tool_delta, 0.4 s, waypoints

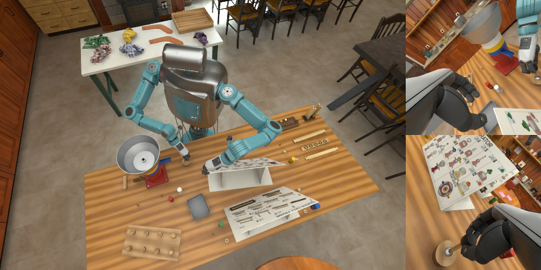R -136 1103 475, 0 100 0, 65 0 -76, 21, tips 15 28 124, 24 65 125, 7 65 125. L 32 897 309, -1 100 0, 94 1 33, 34, tips 15 -22 124, 24 -71 126, 7 -71 125. Base. Camera 1233, -1 87 49, 100 2 0

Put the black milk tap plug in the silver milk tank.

R471492340500500512485t501510497i499494499m500495498 L500500500500500500501t500501500i500499500
